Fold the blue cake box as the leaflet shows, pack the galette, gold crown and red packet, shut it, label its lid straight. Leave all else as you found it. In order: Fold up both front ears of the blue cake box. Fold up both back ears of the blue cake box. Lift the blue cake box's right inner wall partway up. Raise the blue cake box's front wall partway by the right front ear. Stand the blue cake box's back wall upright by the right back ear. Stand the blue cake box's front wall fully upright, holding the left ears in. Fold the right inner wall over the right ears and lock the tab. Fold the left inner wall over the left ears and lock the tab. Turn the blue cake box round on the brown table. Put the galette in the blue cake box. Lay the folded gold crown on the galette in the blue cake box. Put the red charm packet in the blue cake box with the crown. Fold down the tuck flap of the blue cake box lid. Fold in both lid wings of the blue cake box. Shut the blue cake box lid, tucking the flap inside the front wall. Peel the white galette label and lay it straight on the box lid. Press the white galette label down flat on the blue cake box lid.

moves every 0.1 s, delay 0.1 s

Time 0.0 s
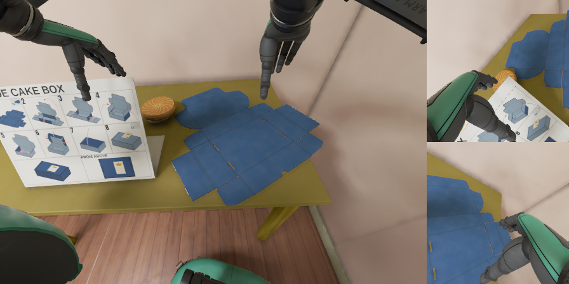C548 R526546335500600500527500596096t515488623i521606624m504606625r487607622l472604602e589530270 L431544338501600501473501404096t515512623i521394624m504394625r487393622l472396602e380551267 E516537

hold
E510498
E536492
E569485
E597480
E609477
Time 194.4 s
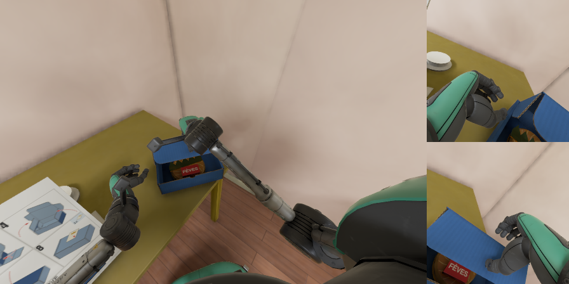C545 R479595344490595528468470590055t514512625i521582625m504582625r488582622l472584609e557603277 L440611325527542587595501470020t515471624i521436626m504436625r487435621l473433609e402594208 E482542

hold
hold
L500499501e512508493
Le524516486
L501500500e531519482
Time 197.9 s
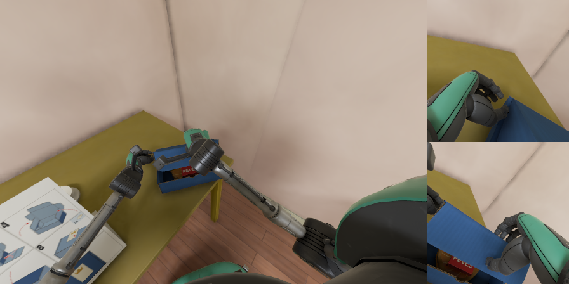C545 R482605341489592536474462589046t516516624i521577625m504577625r488575622l472576609e564605268 L437627355540557572587500451017t520468624i521436626m504436625r487435621l473433609e417602226 E482542

R502523494523499507500t500507499i500497500m500498500l500499500e526500470 Lt477508499
R501521496520499506500i500497500m500498500l500498500e517499477 Lt477508499
R500518498516499505500t500506500i500497500m500498500e509499483 Lt477509499
R499511500510500503500t500506500i500497500m500498500 Lt476509499
Rl500499500 Lt476509498
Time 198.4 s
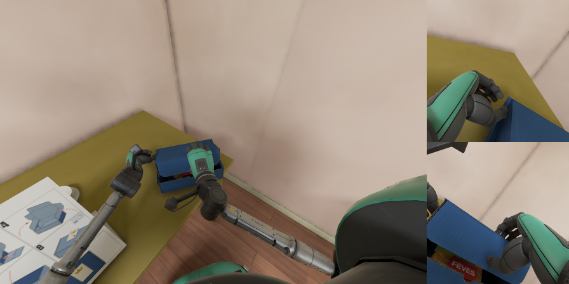C545 R482614339480571567480430568041t516519624i521575625m504576625r488575622l472574609e575606254 L437626356540557572587500451017t518468624i521436626m504436625r487435621l473433609e417602227 E482542

Ri500497500 Lt475510498
Rt500505499
R498503503t500504499i500498500 Lt475510498
R499508501504500501500t500501500i500499500m500499500 Lt475511498
R499513499507500502500t500499500i500501500m500501500r500501500l500501500 L499514499
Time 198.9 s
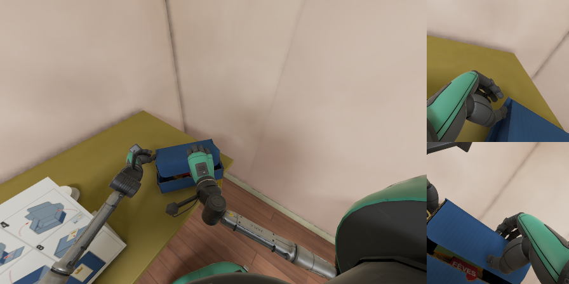C545 R482615339479568570481427565040t515520624i521575625m504575625r488575622l472573609e575606253 L437626356540557572587500451017t517468624i521436626m504436625r487435621l473433609e417602227 E482542

R500516498508500502500t500499500i500502500m500502500r500502500l500502500 Lt476512498
R500515498 Lt476512498
R501511498490500497500 Lt476512498
R501507498475500493500e495502500
R500504499467500491500i500499500e490502512 Lt477512498
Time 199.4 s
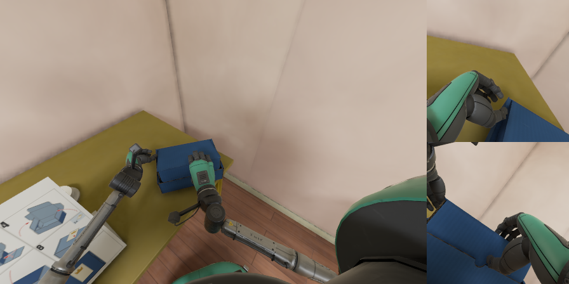C545 R483621336480570569481428567045t516518624i521578625m504578625r488577622l472575609e576606250 L437626356540557572587500451019t516470624i521436626m504436625r487435621l473433609e417602227 E482542

R500505499464500490500m500499500e483503523 Lt477513498
R499507499463499489500i500498500e475503529
R498509501463499489500m500498500 L500513498
R498510503464499490500 L500504498t478512498
R498511503468500491500m500497500e468495535 L499494498497501502500
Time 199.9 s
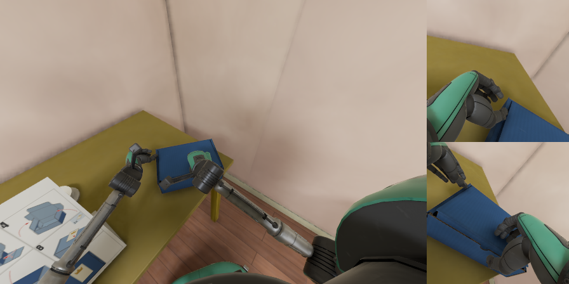C545 R484625334496599513472486595044t516519624i521577625m504579625r488577622l472575609e565607261 L436626356540557572587500451020t516471624i521436626m504436625r487435621l473433609e417602227 E482542

R498507502480500494500e483494525 L495482495e485493499
L491473491499501501500t488507499
R501504498498500499500 L488464487t507497502
R501504497 L487466485t517491502
L492479491t516490501
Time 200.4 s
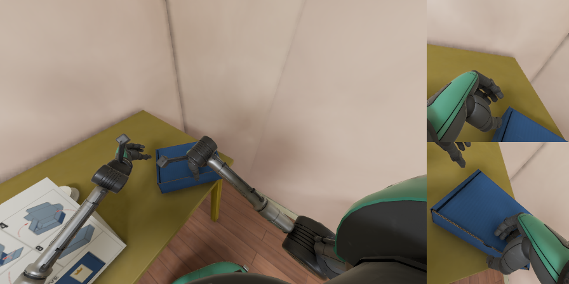C545 R484627333503599490471511595043t516519624i521577625m504576625r488577622l472575609e557605271 L433613351540559570587500450029t501480624i521436626m504436625r487435621l473433609e411598224 E482542

L497492498t510493500
hold
L500500500
Li500499500
Lt500504501i499493501m500503498r500501500
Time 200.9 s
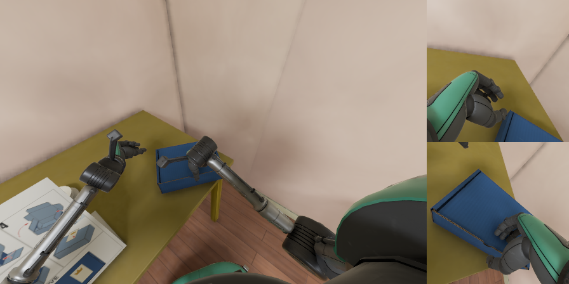C545 R484627333503599490471510595043t516519624i521577625m504576625r488577622l472575609e557605270 L431609349540559570587500450020t514471625i521436626m504436625r487435621l473433609e408597223 E482542

Lt500516502i498480502m500515486r501512493l501505498
Lt500530501i496469501m501522467r502522476l505521487
Ri501498500 Lt501534498i495469498m502517460r503524456l507527471
Lt501526496i496478495m501506469r502513457l505520461
Lm501500484r501503474l502507468
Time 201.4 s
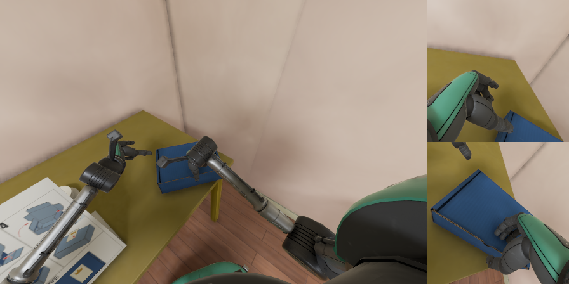C545 R484627333503599490471510595043t516519624i521577625m504576625r488577622l472575609e557605270 L431610349540559570587500450058t515503625i517402626m506458587r490461586l479459588e408597223 E482542

Lr500498489l500500480
Ri500498500 Li500499500m500499496r500499496
Lr500499497l500499497
R500504499t499501500m500499500r500498500l500502500 L499499500t500494502i500507502l500500499
R502496501499497500500i500499500 L488483501498500499500t500488502i500512502l500500499
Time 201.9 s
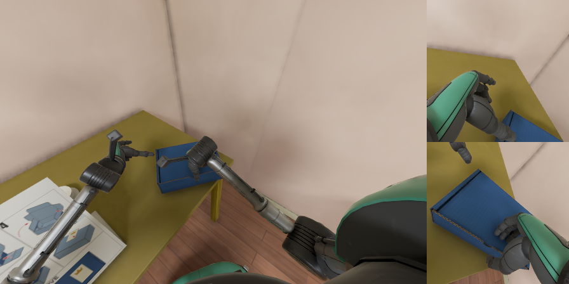C545 R484627333503599490471510595043t516519624i521577625m504576625r488577622l472575609e557605270 L431610349540559570587500450071t515512623i515394624m506457575r490460567l479461560e408597223 E482542

R506487506499493500500t500507499i500496500m500498500 L474463502496501498500t500484501i500511501e475480509
R514482520499483499500t501514498i500493499m500496499 L466450502494501498500i500511500e469472511
R523483534498472499500t501515497i500492499m500496499 L464450500494501498500t500492499i500511500e472472511
R530485542498465499500t500494501i500501500m500501500 L465456495494501497500t500490500i500512500e476475504
R532486544498464499500i500504501m500502501 L466465488494500496500t500486500i500512500e478478496
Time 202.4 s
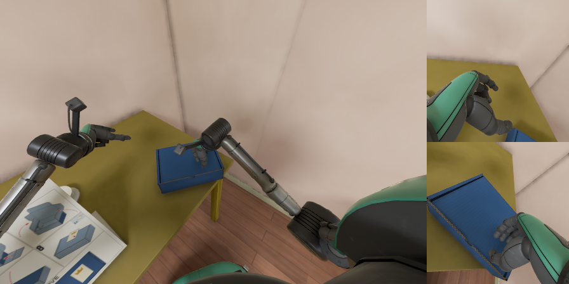C545 R491620343507599489444514582023t516532622i521569624m504572624r488575622l472576609e562601278 L417590349543563565586493449044t515494624i515414626m506457575r490460566l479461560e397587227 E482542

R531485543498464500500 L465474479495499495500t500488500i500512500e479480484
R530485542498463500500 L464484470496498494500t500490500i500512500
R530486542498463500500 L463495461496497493500t500492500i500512500
R530486541498464500500 L463503455496497492500t500491500i500505500
R521490527499475500500 L464507452496497491500t500495500i500505500
